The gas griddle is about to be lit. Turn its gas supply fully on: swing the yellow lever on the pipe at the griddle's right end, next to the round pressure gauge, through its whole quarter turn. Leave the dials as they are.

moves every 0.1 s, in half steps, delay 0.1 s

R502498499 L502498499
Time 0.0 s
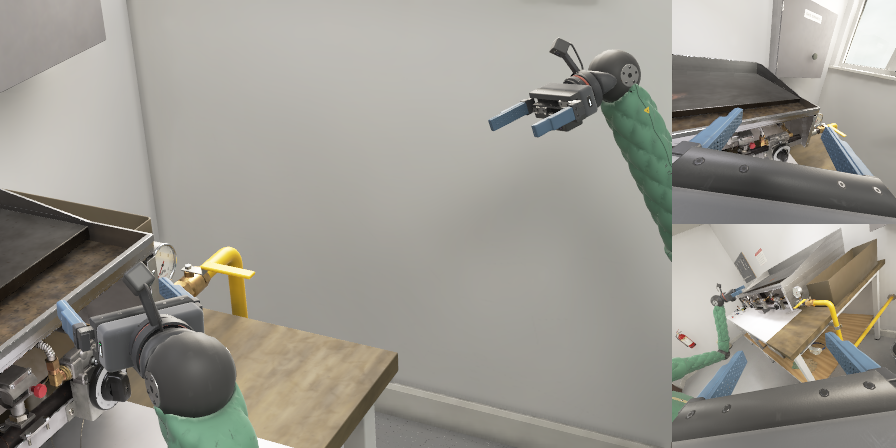C528 R558681666415519450455524586110e662780673 L423666522450507586586509550110e494761411

R491500493
R475502482
R453504470500502496500 L501496497
R434508460502508488500
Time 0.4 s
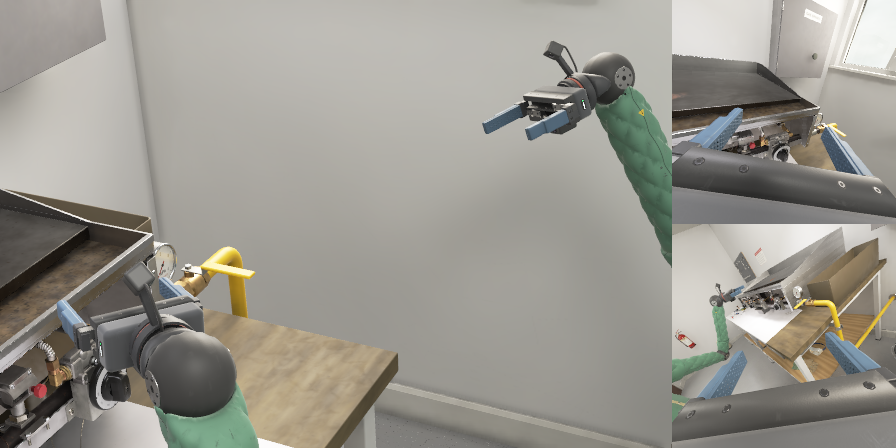C528 R552682663415520451456525586110e660779674 L423666522450507586586509550110e494760411

R421512455503512481500e479454543
R415516453505516476500e471440555 L503498497
R410516451506518472500e460426564
R410516451504520472500e443422561
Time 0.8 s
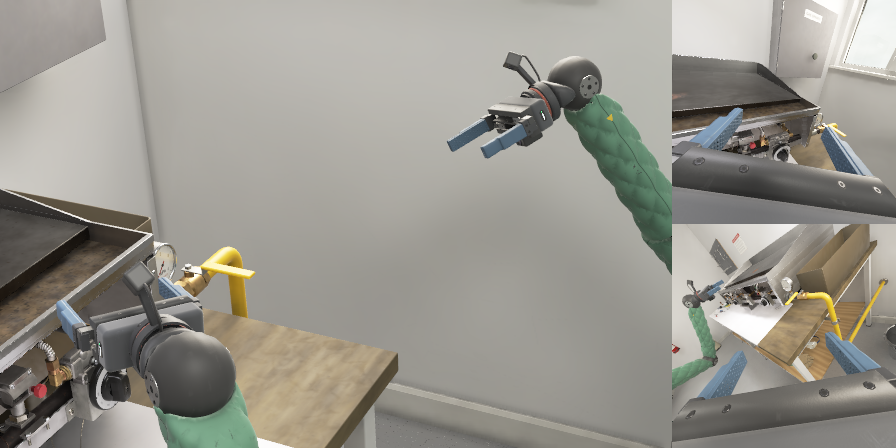C528 R533685653415536461470529591110e654766685 L423666522449507586586509550110e494761411

R412514455504520472500e421428550
R414514454504518472500e387450530
R414514454506518472500e365462513
R410514451506518472500e359462505
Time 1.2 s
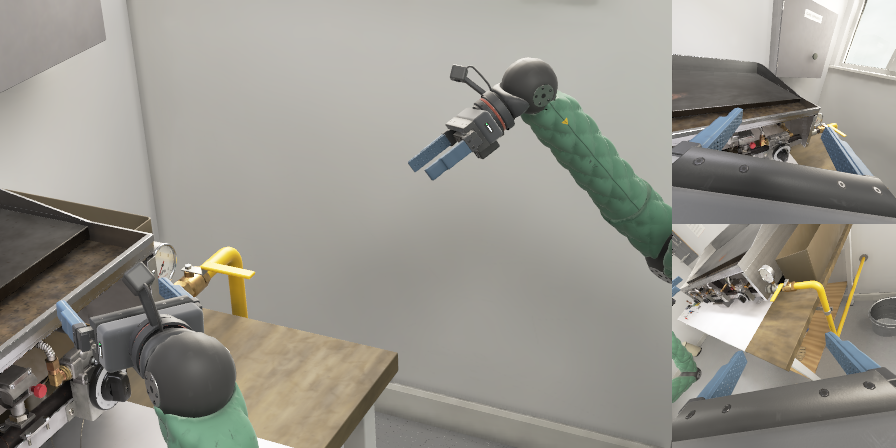C528 R514690643420554473489530595110e633754693 L423666522449507586586509550110e494760411

R412512455506518472460e363458499
R414512454504518472460
R414512454504520472460 L504496500
R412512456506520472460
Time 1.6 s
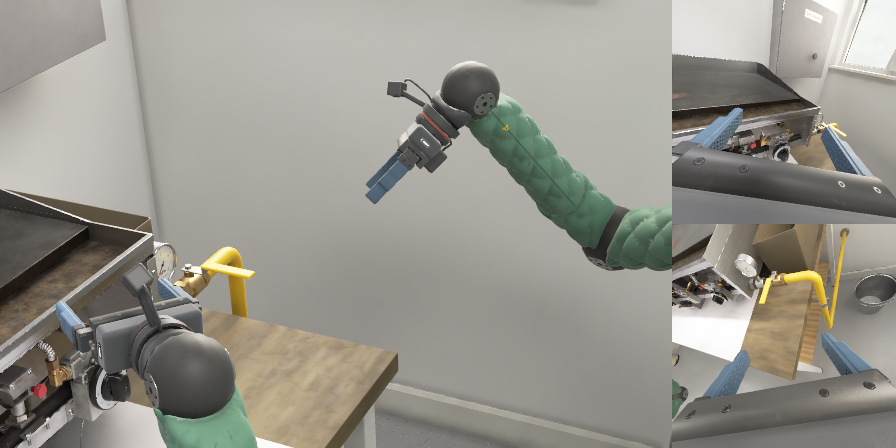C528 R494693634430570485508528596078e604745691 L422666522449507586586509550110e494760411

R412512456506518472480e382442476 L504496500
R411514457504518472500e404410493
R414514460504518472500e421388503
R414516465504518472500e423378497
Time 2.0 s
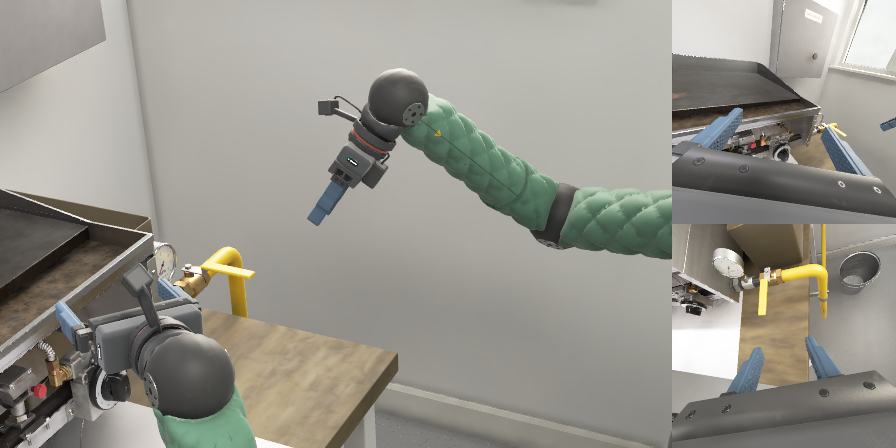C528 R474697624446584497527521594058e582726689 L422666522449507586586509550110e494760411

R414522471504518472500e421392483
R415530477504518472500e423408471
R423542487503516477500e440416475 L503496501
R441554499501512482500e458452478
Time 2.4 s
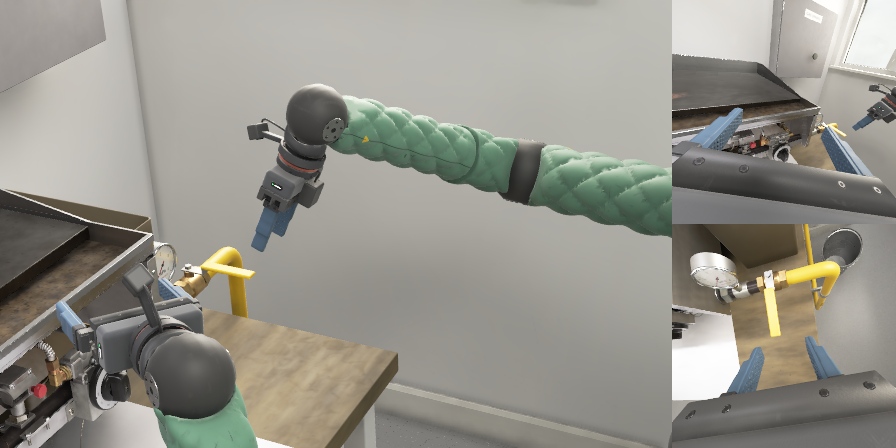C528 R455704619465593506542510590058e567704685 L422666522450507586586509550110e494760411

R464556508500506489500
R478550509
R487538505
R493526503
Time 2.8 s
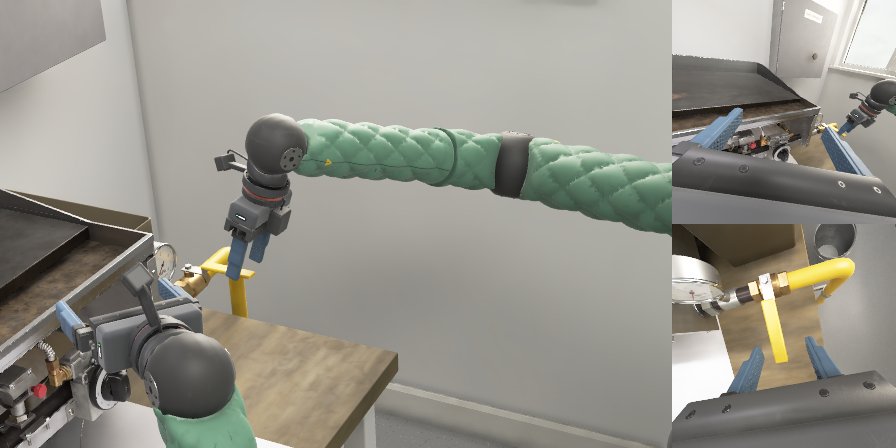C528 R449715620470595507545508589058e564705683 L423666522450507586586509550110e494760411

R496514502
hold
hold
R503498501
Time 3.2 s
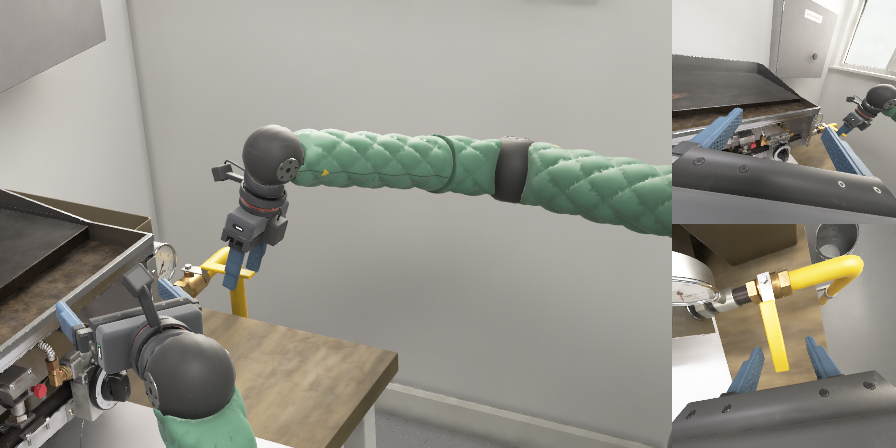C528 R448718620470595507545508589058e564706683 L422666521450507586586509550110e494760411

hold
hold
R504496500
R505494502
R505492502
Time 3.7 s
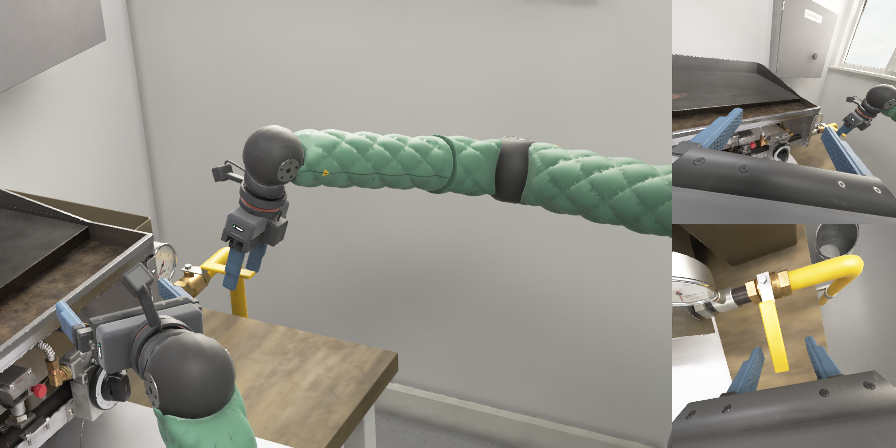C528 R448718620469595507545508589058e565706683 L422666522450507586586509550110e494760411

hold
hold
hold
R500500494
R495502489499502503460
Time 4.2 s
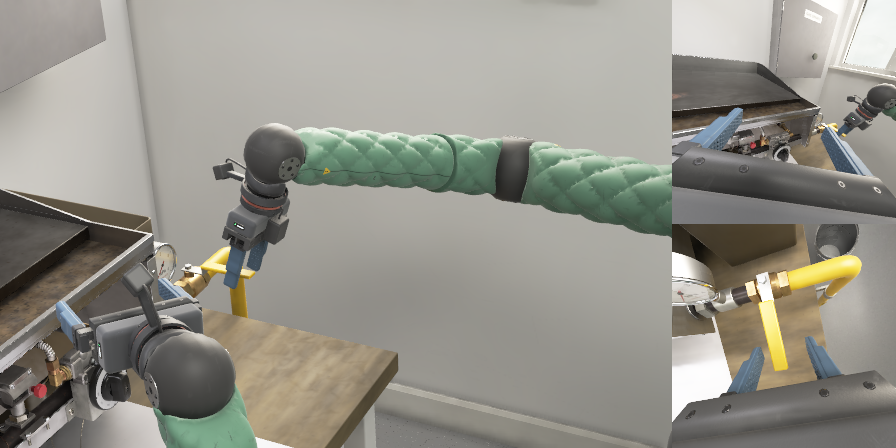C528 R448717621469595507545508589058e564706683 L423666522450507586586509550110e494760411

R497502493499502503460
R502498499500500500460
R503496501500500500460
R503496501500500500474
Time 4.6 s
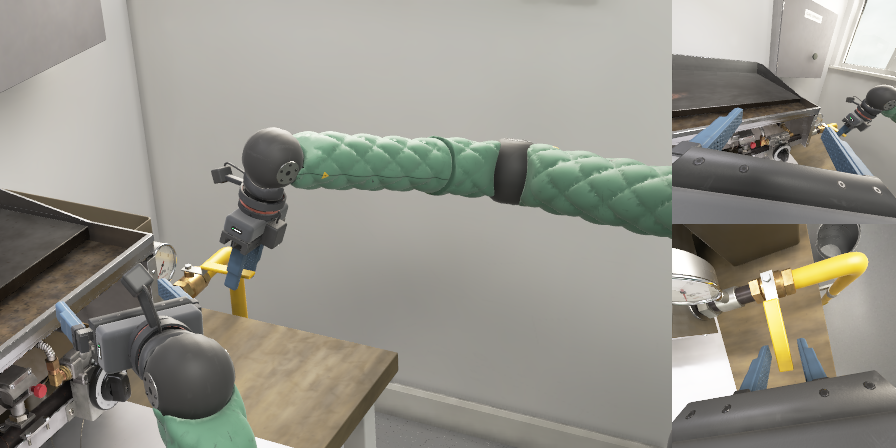C528 R447718619469595507545509589019e564706682 L422666522450507586586509550110e494760411

hold
R503496503500500500500
R506496510503496501500
R511496521504488500500
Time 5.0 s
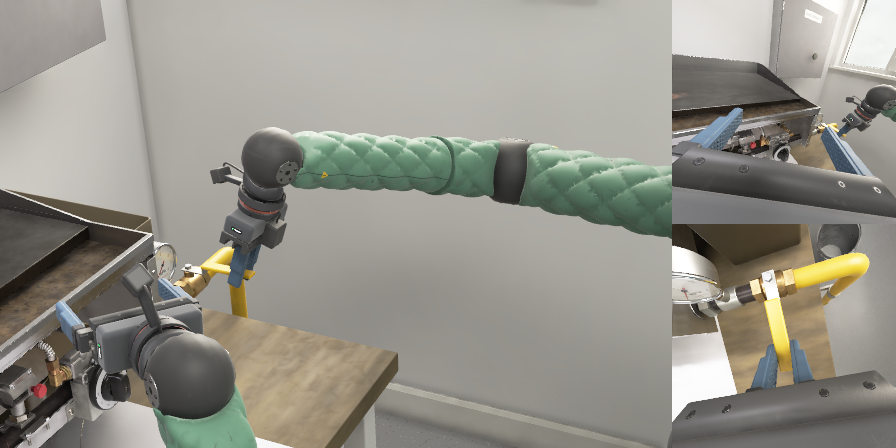C528 R447718619469595507544508589018e564706682 L422666522450507586586509550110e494760411

R515496535510474498500
R517496547514464498500
R514498548514462498500
R512498549514464498500
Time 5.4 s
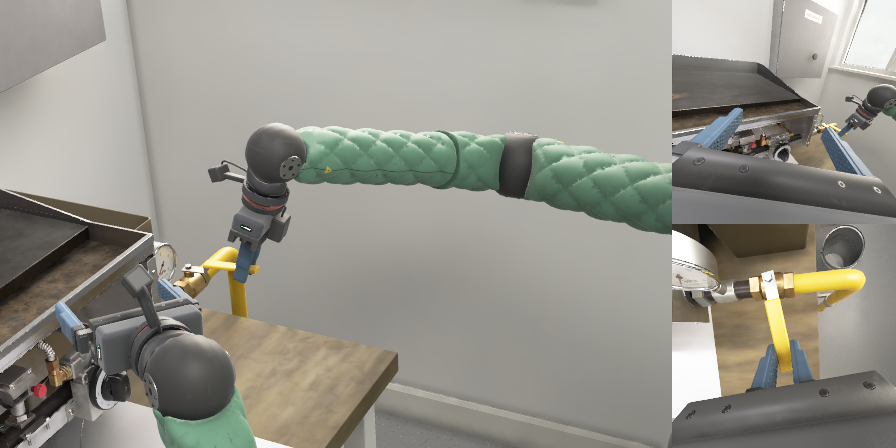C528 R449718624469595506524502597018e568704686 L423666522450507586586509550110e493760411

R508498551516466498500
R506498550519466499500
R503498549521466498500 L502496499
R498498548518466497500
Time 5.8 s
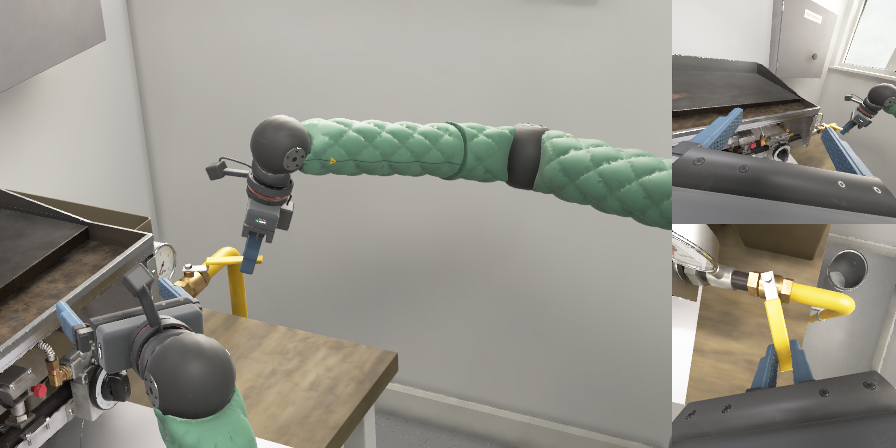C528 R450718630469595506497493600018e572702689 L423666522450507586586509550110e493760411

R497500549518466497500 L503498501
R494500548519466499500
R490500550521466498500
R488500548521468498500 L503496503
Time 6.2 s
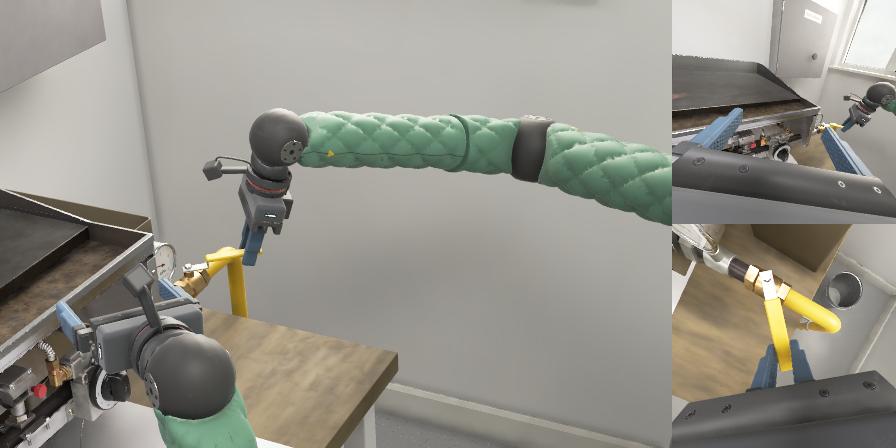C528 R449718637469595506470484594019e574699690 L423666521450507586586509550110e494760411

R485500547519468499500
R482500546519466499500
R479500543519466499500
R476500542519468499500
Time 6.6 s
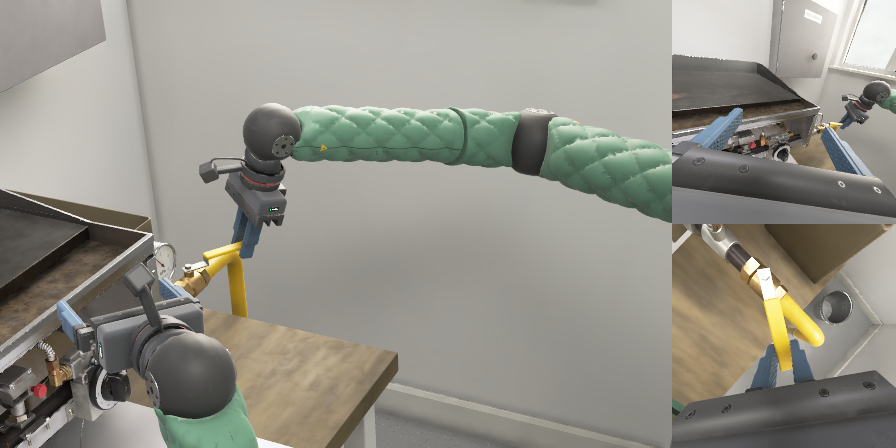C528 R446718643470595507446477581019e574696691 L423666522450507586586509550110e494760411

R473500539517468499500
R470500538517468499500
R468500537517468499500
R466500534517468499500
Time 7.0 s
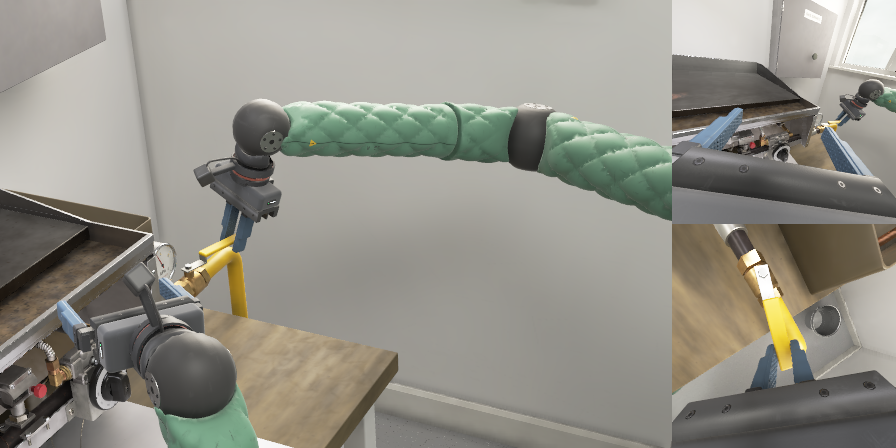C528 R441718648470595508427472562019e572694690 L423666522450507586586509550110e494760411

R467500529516472502500
R471500525514478503500
R476500521512484502500
R479500517510490502500
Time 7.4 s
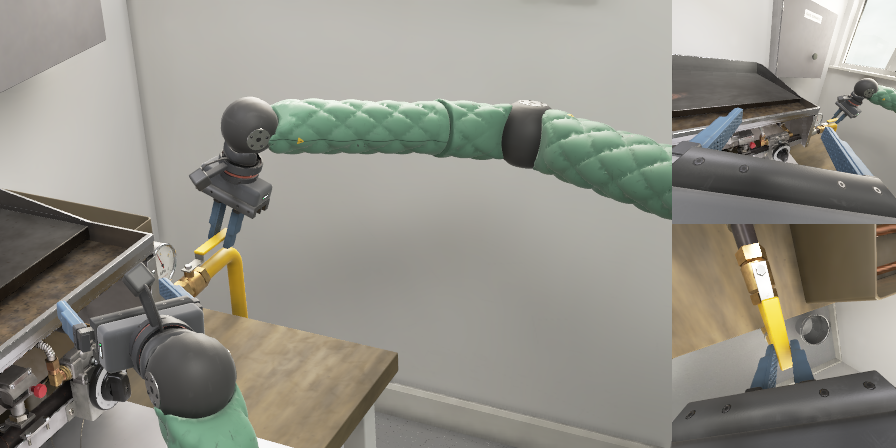C528 R437718651470595509416469544019e570692688 L423666522450507586586509550110e494760411

hold
hold
hold
R494498507501500502540
R503496501500500500540
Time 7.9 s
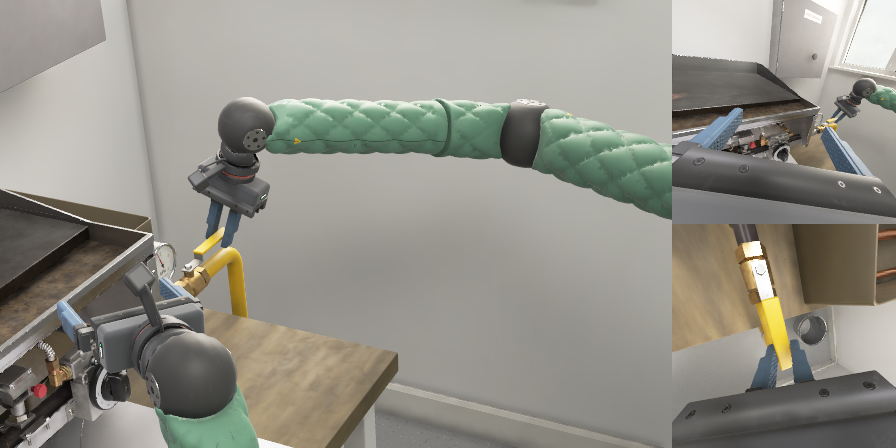C528 R437718651470595509415469543019e569692688 L423666522450507586586509550110e494760411

R506486500500500500540
R514470496501500502533
R527448491
R535438490501500502540 L509492496
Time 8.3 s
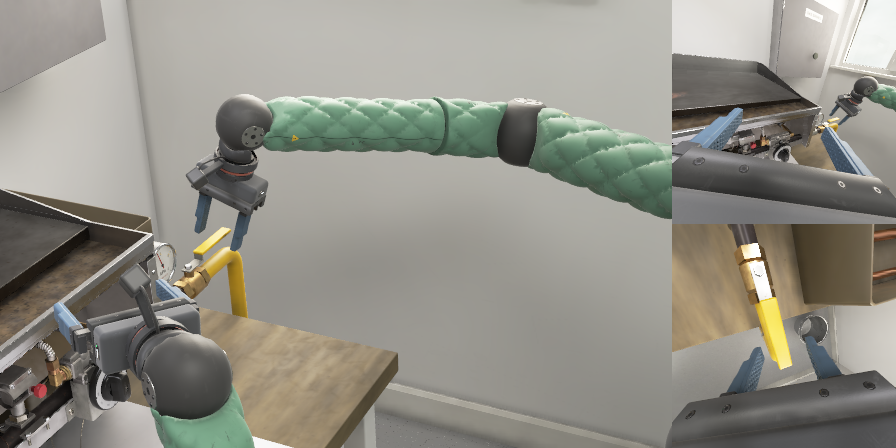C528 R437714651470595509415469543059e571689689 L422666522450507586586509550110e494760411

R545434488500500500540
R554432484499502498530 L501498502
R562442478
R571450477
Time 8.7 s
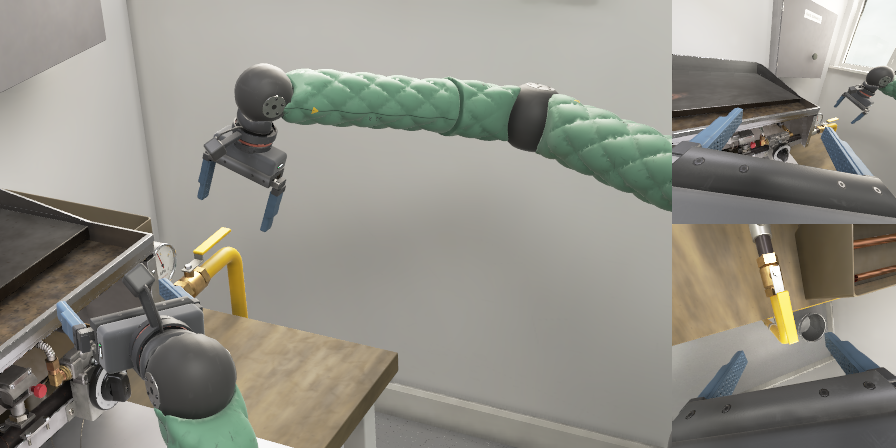C528 R448700647470595510415469544110e576684692 L423666522450507586586509550110e494760411

R568460480
R563468480
R550480484501500497500
R532486489
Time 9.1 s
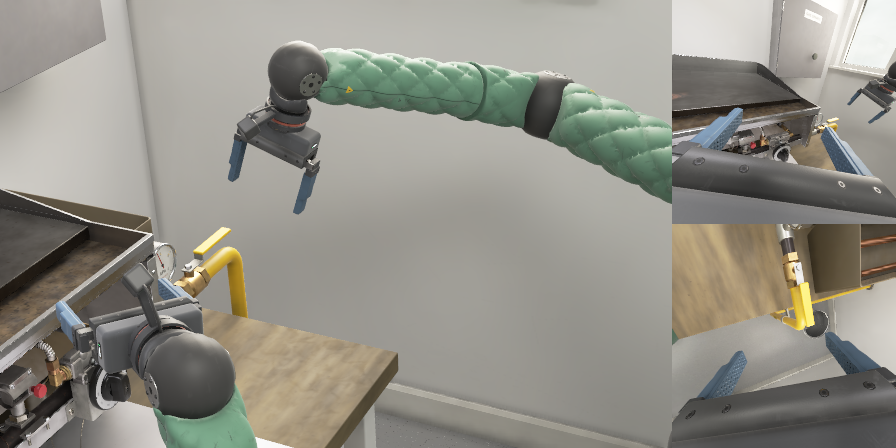C528 R461693643470595510416469544110e582681696 L423666522450507586586509550110e494760411

R517492495
hold
hold
hold
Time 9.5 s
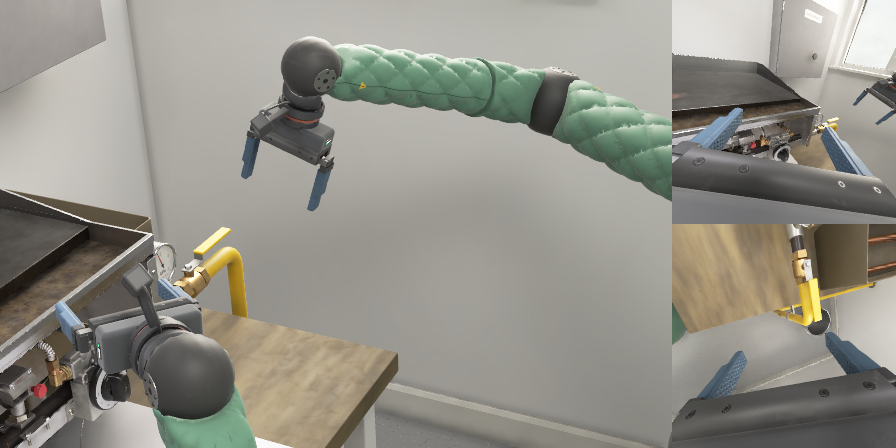C528 R464692642471595510415470543110e583681696 L422666522450507586586509550110e494760411

hold
hold
R504498500
hold
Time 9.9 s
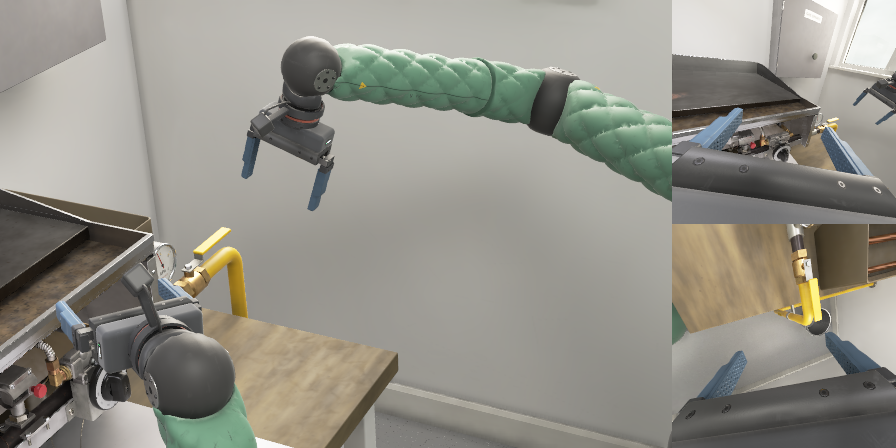C528 R464692642471595510415470543110e583681696 L422666522450507586586509550110e494760411

hold
hold
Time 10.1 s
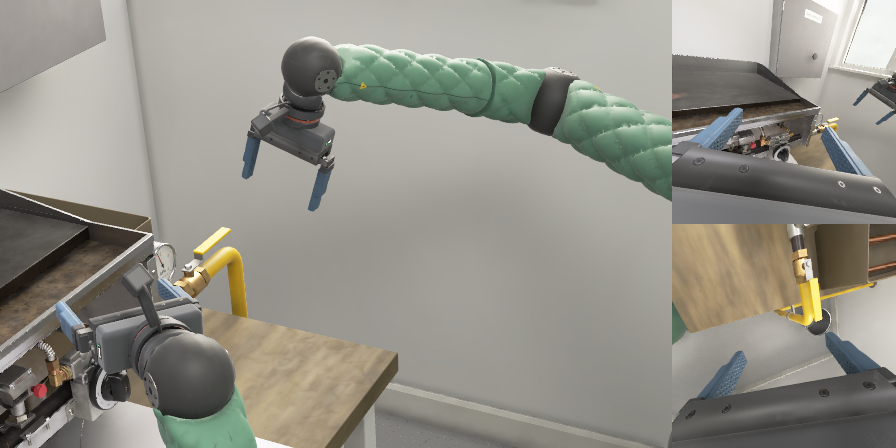C528 R464692642471595510415470543110e583681696 L422666522450507586586509550110e494760411

hold
R503496501
done
